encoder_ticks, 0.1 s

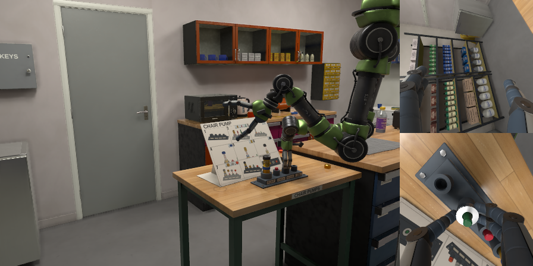R joints -35 5 95 -40 -102 -92, 454 -40 75, 0 1 -100, -49 87 1, 26, tips 0 -22 144, 12 21 146, -12 22 146. L joints 23 2 138 1 -110 0, 527 412 367, 87 36 -34, -31 -14 -94, 126, tips 0 75 145, 12 -74 147, -12 -74 147. Torso joints 814. Base. Camera -13 1423 537, 56 -81 -19, -82 -57 -2
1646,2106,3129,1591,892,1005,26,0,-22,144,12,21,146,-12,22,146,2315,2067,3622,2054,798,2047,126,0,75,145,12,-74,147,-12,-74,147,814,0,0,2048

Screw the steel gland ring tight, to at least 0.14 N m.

1648,2136,3094,1590,801,1119,14,0,-23,144,12,22,146,-12,23,146,2314,2067,3622,2054,798,2047,126,0,75,145,12,-74,147,-12,-74,147,814,0,0,2048
